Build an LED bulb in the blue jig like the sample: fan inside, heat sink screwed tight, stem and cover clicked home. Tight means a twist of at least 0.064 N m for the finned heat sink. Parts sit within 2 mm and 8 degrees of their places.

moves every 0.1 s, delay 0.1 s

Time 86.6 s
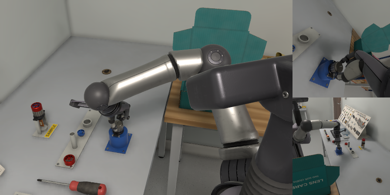C537 R478646407500600499545501589015t509520604i513558605m506538553r492536547e541586398

hold
Rt503507499i501494499
Rt499500500i500500501
Rt499499500i500502500
Rt500497500i500503500
Rt500497500i500504500
Rt501493500i500507500m500499502r500499502
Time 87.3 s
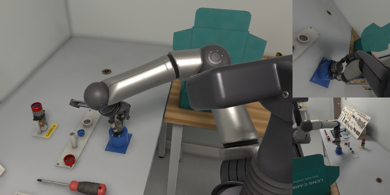C537 R478646407500600499545501589019t509517604i513560606m506538553r492536547e540586398

Rt502495500m500499505r500498505
Rm500499506r500498506
Rt502499500m500499506r500499505
Rm500500504r500499504
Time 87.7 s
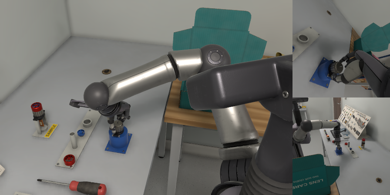C537 R478646407500600499545501589027t511512604i513567606m506537558r492534552e540586398

Rm500500503
Rt501500500
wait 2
R500489499502500503500e506499502
R499479499504499507500e512496501
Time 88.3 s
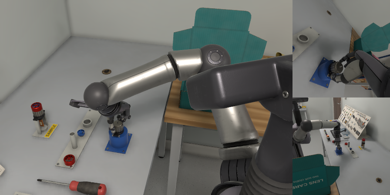C537 R478646407500600499545500589027t512512604i513567606m506536562r492533555e541586398

R492475500506498513500e513495499
R484479501508497516500t500503500i500497500e509495498
R475487503509497518500t500505500i500495500e502498498
R468494505509497519500t500503500i500497500e496500499
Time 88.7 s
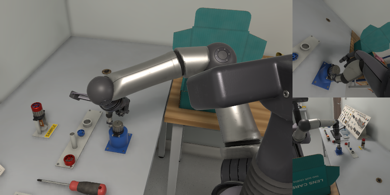C537 R475639408485599507543501590025t513513604i513565606m506536562r492533555e544584397

R465498506509497519500t500505499i500495499e492502499
R464501506509496520500t500500501i500501500
R466504505509496520500t500499500i500501500
R469509505508497519500
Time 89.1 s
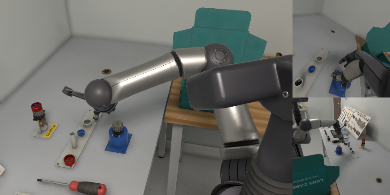C537 R462638411463591516539500592020t513516605i513562605m506536562r492533555e541585397

R474516504507497518500
R479523503507497517500
R486531501506497515500e491513508
R491536500505497513500e491518511
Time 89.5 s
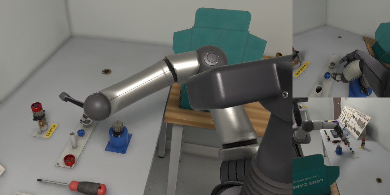C537 R452644413444580522536500593022t512515604i513563605m506536562r492533555e537588398

R494536500504497511500e494531520
R496531500504498509500e498544527
R498520500502499506500e501538523
R500509501501500504500
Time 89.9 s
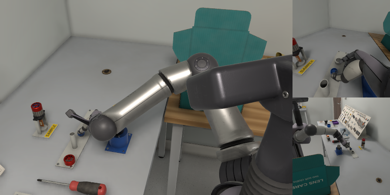C537 R450656413434571523533500594022t512515604i513563605m506536562r492533555e536600406

hold
hold
hold
hold
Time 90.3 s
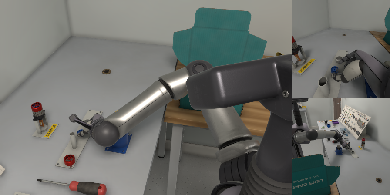C537 R450657413432569524533500594022t512515604i513563605m506536562r492533555e536602407

R498503499
R496507499e495507501
R494510500e493510502
R494509501e493510502
R496505501e495506501
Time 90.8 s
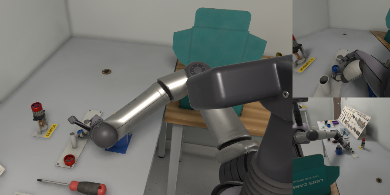C537 R448659414432569524533500594022t512515604i513563605m506536562r492533555e534604407

R498502500e498503500
Re499502500
Rt500504500i500495500
Rt500512500i500488500
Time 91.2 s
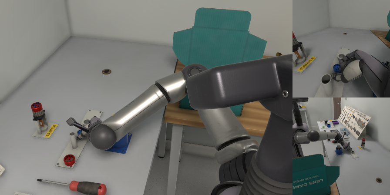C537 R447660414432569524533500594021t513515604i513562606m506536562r492533555e534605407

hold
Rt500503500i500496499
Rt501504499i501494498m500500498r500501498
Rm500500497r500500497
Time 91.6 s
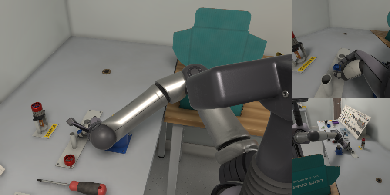C537 R447660414432569524533500594011t512522605i513555606m506536562r492533555e534605407

R500498499t501507499i501494499
R500490499m500500497r500500498
R500483499m500500497r500500498
R500485498
